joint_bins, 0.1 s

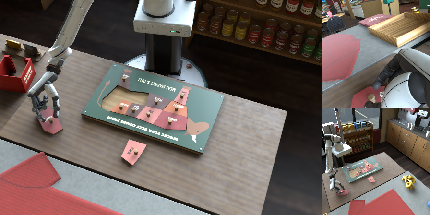R joints 38 52 88 -48 -28 109, 775 -375 43, 63 39 -67, 52 -86 -1, 18, tips 22 38 177, 22 93 179, 9 62 105, -14 57 93, -31 55 84. Torso joints 517. Base. Camera 1810 266 1487, -62 -9 -78, -15 99 1

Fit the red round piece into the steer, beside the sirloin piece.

127 130 127 130 128 127 21 127 129 128 128 128 128 128 128 128 128 128 128 128 128 128 128 128 128 128
